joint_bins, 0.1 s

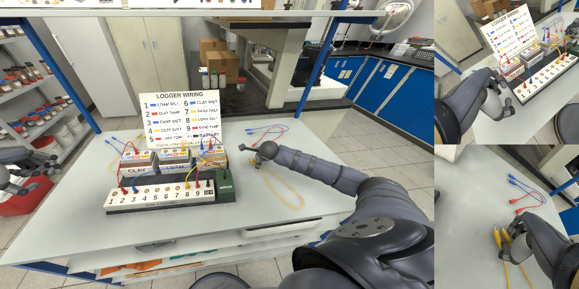R joints 21 63 -35 110 27 -77 75, 503 -410 -4, 0 0 -100, 79 -61 0, 11, tips 17 28 106, 18 65 107, 6 44 74, -9 40 66, -22 39 60. L joints 98 76 -88 102 115 -63 0, 498 299 243, -17 -30 -94, -86 51 -1, 14, tips 17 -27 107, 17 -68 108, 6 -43 74, -10 -41 66, -21 -39 60. Torso joints 712. Base. Head -22 42. Camera 126 -31 570, 69 -28 -67, -38 -92 0

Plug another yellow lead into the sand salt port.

130 123 128 127 124 115 138 19 128 128 128 128 126 129 128 128 128 128 128 128 128 128 128 128 128 128 128 128 128 128 37 128 128 128 128 128 128 128 128 128 128 128 128 128 128 128 128 128 128 128 128 128
